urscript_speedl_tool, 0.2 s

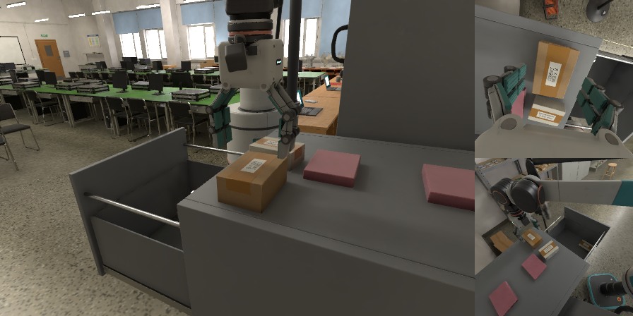R 20 153 426, 1 100 1, -88 0 48, 104. Camera 569, -1 38 92, 100 3 0

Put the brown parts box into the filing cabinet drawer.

speedl(in_tool([0.002, -0.004, 0.088, 0.00, 0.00, 0.00]), a=5)
rq_move(34)
